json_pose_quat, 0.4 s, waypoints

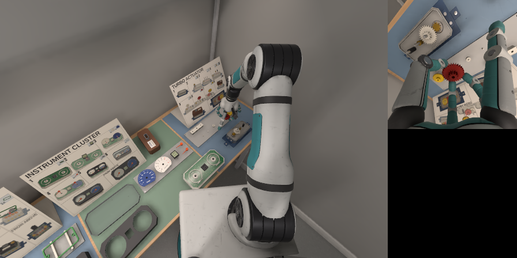R 623 -70 979, 1 1 -100, 78 62 1, 43, tips 0 -29 147, 99 -32 141, 19 25 146, -17 23 146, -89 -29 145. Camera 14 180 1763, 56 -5 -83, -9 -100 0
{"arm": {"position": [0.623, -0.070, 0.979], "rotation": [0.002, 0.435, 0.900, 0.004], "gripper": 0.043, "thumb": [0.000, -0.029, 0.147], "index": [0.099, -0.032, 0.141], "middle": [0.019, 0.025, 0.146], "ring": [-0.017, 0.023, 0.146], "little": [-0.089, -0.029, 0.145]}}

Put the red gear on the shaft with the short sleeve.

{"arm": {"position": [0.601, -0.148, 0.974], "rotation": [0.000, 0.436, 0.900, 0.002], "gripper": 0.029, "thumb": [0.000, -0.020, 0.143], "index": [0.100, -0.032, 0.140], "middle": [0.013, 0.019, 0.143], "ring": [-0.013, 0.018, 0.144]}}
